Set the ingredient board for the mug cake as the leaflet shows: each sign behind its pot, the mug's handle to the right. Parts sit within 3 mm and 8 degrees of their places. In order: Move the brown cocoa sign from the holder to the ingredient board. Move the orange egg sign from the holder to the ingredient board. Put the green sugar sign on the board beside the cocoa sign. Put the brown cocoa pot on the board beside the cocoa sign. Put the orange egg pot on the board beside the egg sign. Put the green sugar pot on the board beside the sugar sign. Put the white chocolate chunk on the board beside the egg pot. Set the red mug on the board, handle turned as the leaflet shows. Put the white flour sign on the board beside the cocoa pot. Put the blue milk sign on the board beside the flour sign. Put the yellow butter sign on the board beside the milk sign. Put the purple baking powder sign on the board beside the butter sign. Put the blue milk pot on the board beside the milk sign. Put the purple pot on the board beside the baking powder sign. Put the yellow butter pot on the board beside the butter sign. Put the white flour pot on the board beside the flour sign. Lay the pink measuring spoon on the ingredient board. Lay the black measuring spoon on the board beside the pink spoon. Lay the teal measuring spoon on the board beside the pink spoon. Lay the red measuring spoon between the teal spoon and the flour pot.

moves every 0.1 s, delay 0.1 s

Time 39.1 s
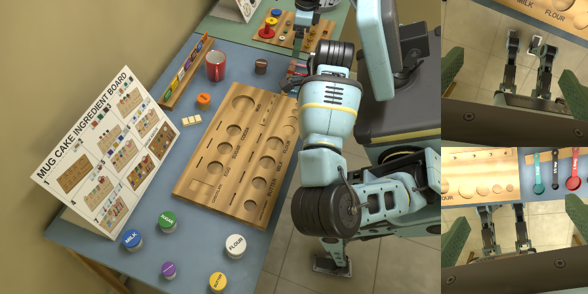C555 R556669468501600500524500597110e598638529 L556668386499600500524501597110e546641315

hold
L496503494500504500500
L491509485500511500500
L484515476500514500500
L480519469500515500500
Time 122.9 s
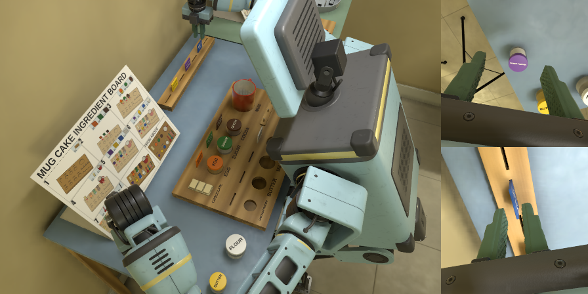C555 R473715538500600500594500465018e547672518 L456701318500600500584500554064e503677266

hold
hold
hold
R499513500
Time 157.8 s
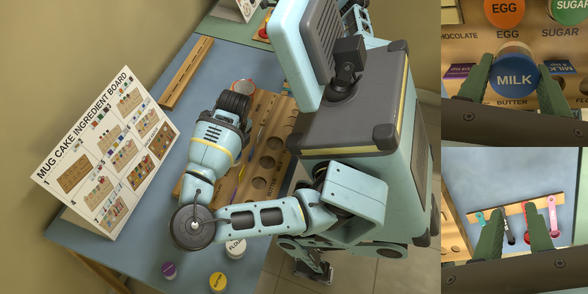C555 R554703510500600500530499595025e616678539 L508707390500600500560501580048e483669318

B462469501
B466472500
B472477500
B479483500
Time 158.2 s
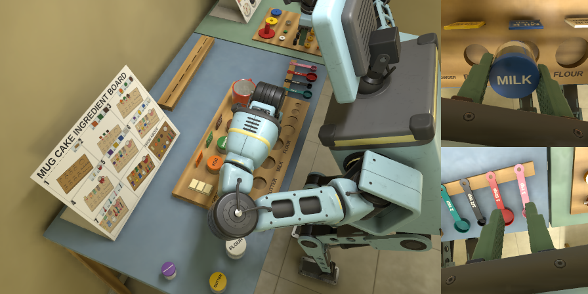C555 R574703516500600500530500595025e636678545 L529707396499600500560501580048e504669324

B488490500
hold
hold
L497514498 B500500500
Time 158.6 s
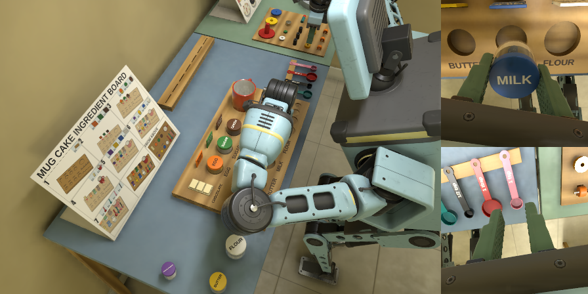C555 R579703518500600500530500595025e644678548 L534707398499600500560501580048e511669326

L498526497
L500527497
L499522498
L499513499
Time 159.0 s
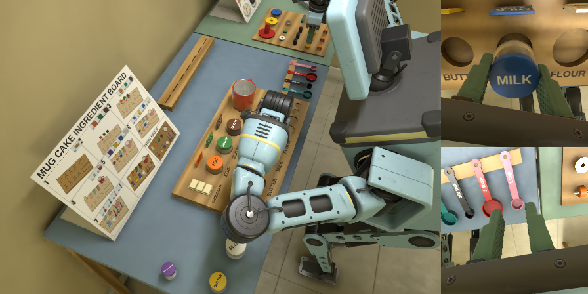C555 R579703518500600500530500595025e644678548 L533718397499600499560501580048e511676324

L500504500
hold
hold
hold
L499502501
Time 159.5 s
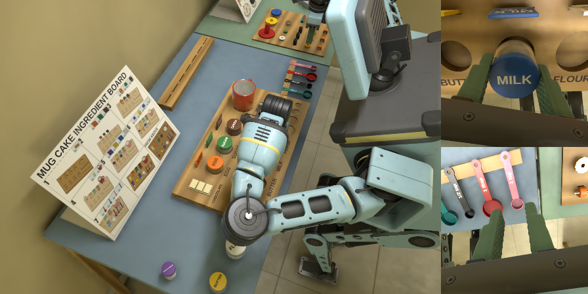C555 R579703518500600500530500595025e644678548 L533719397499600500560501580048e511676324

L500504501
L500506501
L500506500
L500505499
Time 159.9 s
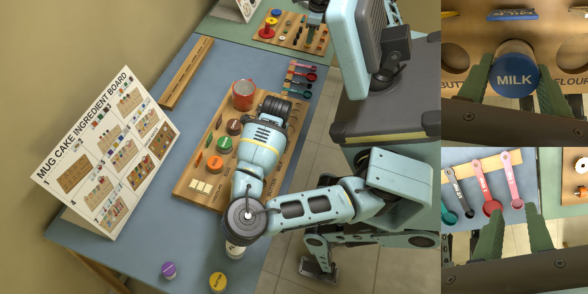C555 R579703518500600500530500595025e644678548 L533721397499600500560501580048e511678325

L500505499
L500506500
L500506500
L500505500
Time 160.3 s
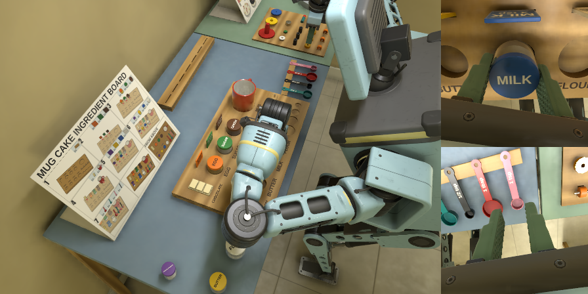C555 R580703518500600500530500595025e644678548 L533724397499600500560501580048e511679324

L500505500
L500504500
L500502500
hold
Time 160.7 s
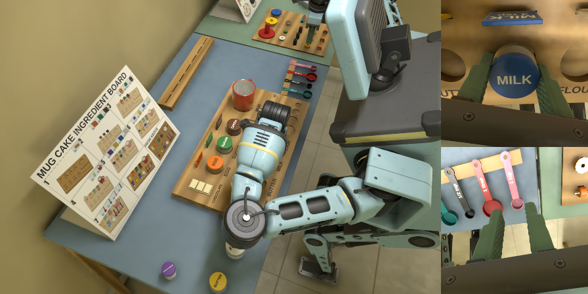C555 R579703518500600500530500595025e644678548 L533725397499600499560501580048e511680324

hold
L500500500
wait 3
L500500500500500500516
hold
hold
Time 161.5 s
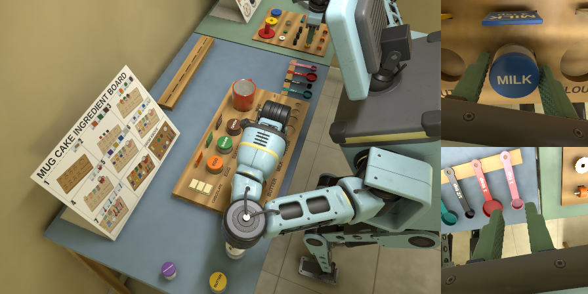C555 R580703518500600500530500595025e644678548 L533725397499600499560501580064e511680324

hold
L500495500
L499484500
L495474496500502500500
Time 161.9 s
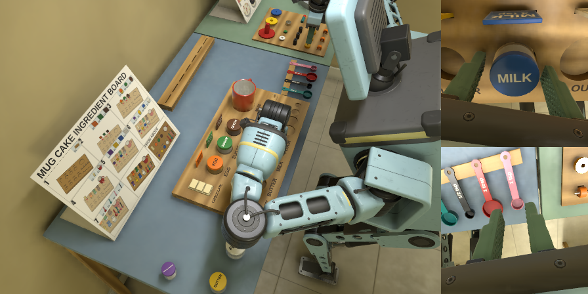C555 R579703518500600500530500595025e644678548 L533724397499600500560501580064e511679324

L487469487500506500500
L479472478500508500500
L473484469500509500500
L468495463500509500500
